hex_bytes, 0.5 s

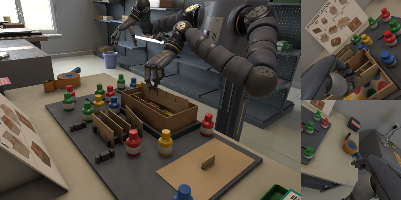R -127 195 1141, 0 100 0, -91 0 -41, 96, tips 15 -12 123, 21 106 124, 4 106 125, -13 107 122, -28 104 102. L 19 271 726, -3 100 -8, 80 7 59, 0, tips 15 -41 124, 24 -54 125, 6 -53 125, -10 -43 56, -22 -42 51. Base. Camera 386, 1 41 91, 100 -3 0

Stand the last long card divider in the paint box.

80080080080080080000080080080080080080080080080080080080080080080081B82A9E7800800800FFC8017F17F47FA80E7FC7FE80D801800800800800800800800800800
